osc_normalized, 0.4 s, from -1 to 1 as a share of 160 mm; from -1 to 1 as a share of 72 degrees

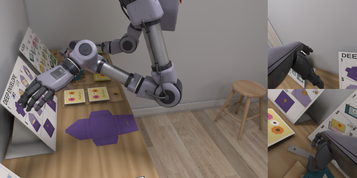R 528 -196 29, 0 0 -100, 78 62 0, 20, tips 15 22 109, 23 71 110, 5 44 74, -11 40 66, -27 37 60. L 329 401 300, 45 18 -87, -30 -89 -34, 96, tips 15 12 123, 26 -105 124, 5 -106 125, -16 -106 122, -40 -102 103. Base. Camera -97 1023 752, 15 -85 -50, -98 -19 3

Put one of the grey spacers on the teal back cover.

[-0.006, 0.004, -0.150, 0.000, 0.000, 0.000, 0.60, 0.000, 0.000, 0.000, 0.000, 0.000, 0.000, 0.000, 0.000, 0.000, 0.000, 0.000, 0.000, 0.000, 0.000, 0.000, 0.000, 0.000, 0.000, 0.000, 0.000, 0.000, -1.00, 0.000, 0.000, 0.000, 0.000, 0.000, 0.000, 0.000, 0.000, 0.000, 0.000, 0.000, 0.000, 0.000, 0.000, 0.000, 0.000, 0.000, 0.000]
